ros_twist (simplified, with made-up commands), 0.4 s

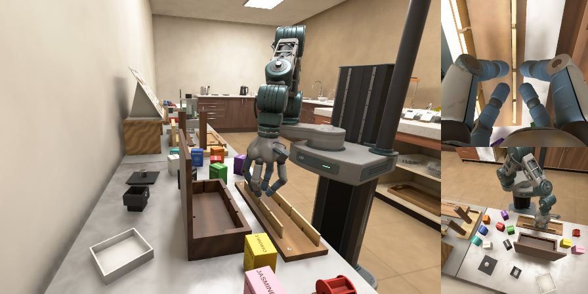R 471 85 83, 4 -1 -100, 46 -89 3, 27, tips 0 -23 157, 23 0 157, 0 23 158, -23 0 157. Camera 870 507 376, -49 -82 -28, -86 51 2

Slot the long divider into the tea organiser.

twist: {linear: {x: -0.002, y: -0.007, z: -0.007}, angular: {x: 0.00, y: 0.06, z: 0.00}}
gripper: {position: 0.028}
thumb: {thumb_x: 0.000, thumb_y: 0.000, thumb_z: 0.000}
index: {index_x: 0.000, index_y: 0.000, index_z: 0.000}
middle: {middle_x: 0.000, middle_y: 0.000, middle_z: 0.000}
ring: {ring_x: 0.000, ring_y: 0.000, ring_z: 0.000}
